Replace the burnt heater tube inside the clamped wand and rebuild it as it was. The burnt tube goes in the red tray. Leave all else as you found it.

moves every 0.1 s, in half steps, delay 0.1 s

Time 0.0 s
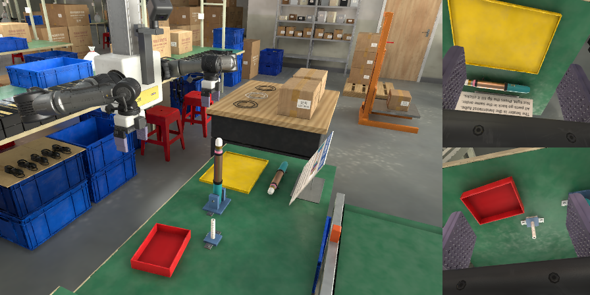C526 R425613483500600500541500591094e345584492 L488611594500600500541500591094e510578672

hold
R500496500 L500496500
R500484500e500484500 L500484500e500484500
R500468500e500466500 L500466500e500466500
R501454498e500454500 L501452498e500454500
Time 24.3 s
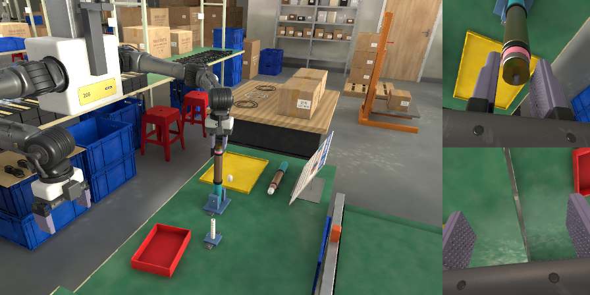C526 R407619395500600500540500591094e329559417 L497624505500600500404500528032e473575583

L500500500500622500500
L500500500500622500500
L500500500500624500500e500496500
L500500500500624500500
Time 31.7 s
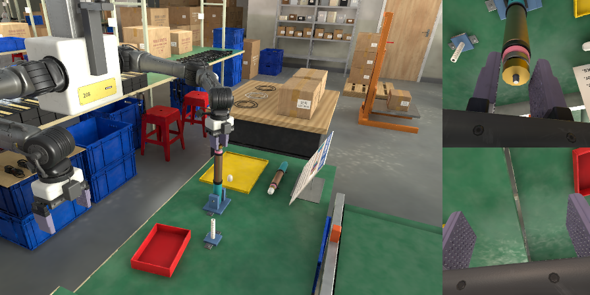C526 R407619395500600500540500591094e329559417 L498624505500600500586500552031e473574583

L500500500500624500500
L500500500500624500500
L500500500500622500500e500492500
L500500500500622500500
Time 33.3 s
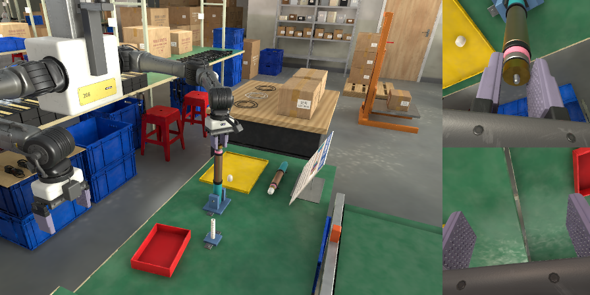C526 R407619396500600500540500591094e329559417 L497624505500600500411500455025e473572583

hold
hold
hold
L500500500500450500500
L500500500500402500500e500496500
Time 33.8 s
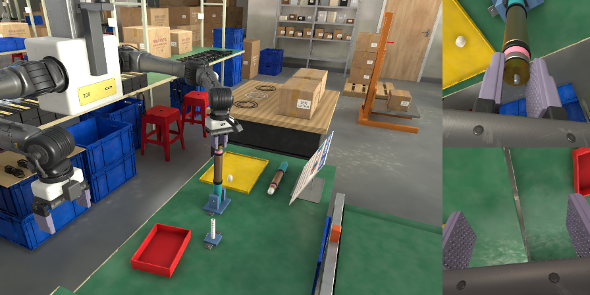C526 R407619395500600500540500591094e329559417 L497624505500600500412500452024e473572583

L500500500500380500500
L500500500500378500500
L500500500500376500500e500502500
L500500500500376500500
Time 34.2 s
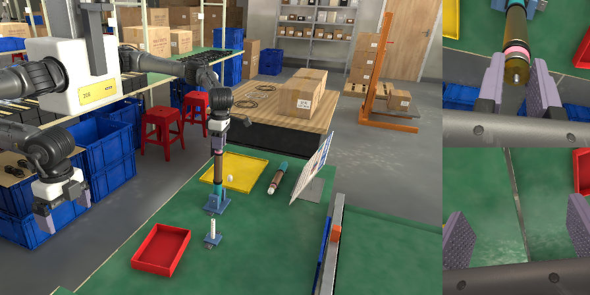C526 R407619396500600500540500591094e329559417 L497623505500600500479500402024e473572583

L500500500500378500500
L500500500500376500500e500496500
L500500500500376500500
L500500500500376500500
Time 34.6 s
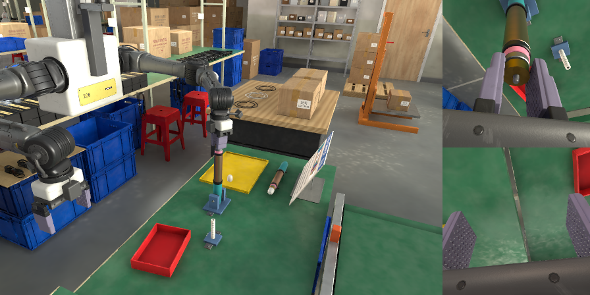C526 R407619396500600500540500591094e329559417 L497623505500600500563500422024e473572583

L500500500500378500500
L500500500500378500500e500500500
L501500498500376500500
L501500498500376500500
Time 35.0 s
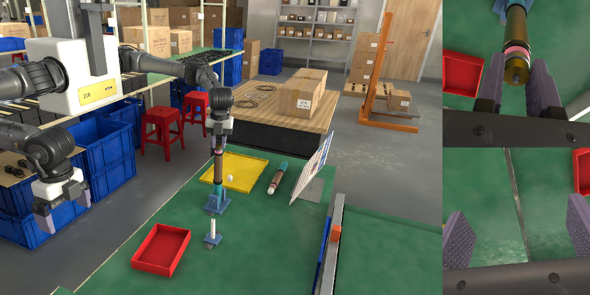C526 R407619396500600500540500591094e329559417 L497623505500600500600500499024e473573583

L501500498498378499500e501500503
L501500498498376499500
L501500498500376500500
L501500498500376500500e499498502
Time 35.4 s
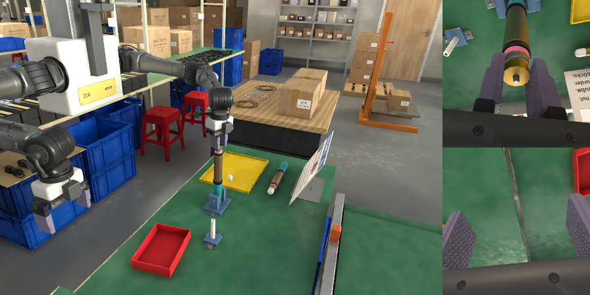C526 R407619396500600500540500591094e329559417 L497623505500600500555500584024e473573583

L501500498500378500500
L501500498500378500500
L501500498500376500500
L500500500500378500500e501498503
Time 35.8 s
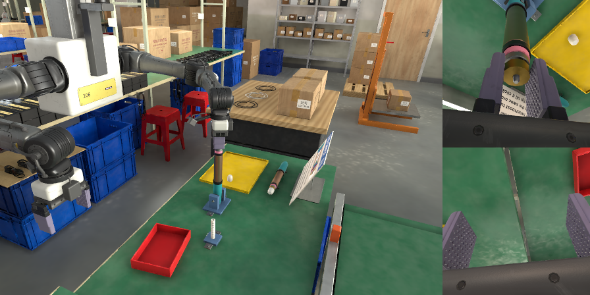C526 R407619396500600500540500591094e329559417 L497623505500600500481500598024e473573583

L500500500500378500500
L500500500500376500500
L500500500500376500500
L500500500500384500510e500500500
